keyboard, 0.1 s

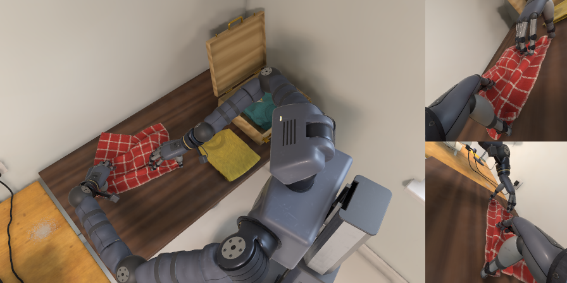R -134 1240 734, -24 97 -6, -94 -24 -23, 96, tips 15 -11 123, 21 104 125, 4 105 125, -13 105 122, -28 103 103. L -345 1239 663, 4 97 24, -14 24 -96, 96, tips 15 10 123, 21 -104 125, 4 -104 126, -13 -105 121, -28 -103 103. Base. Camera 1266, 3 82 57, 100 -4 0

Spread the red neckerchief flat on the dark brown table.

R> d2 s1 L> s3
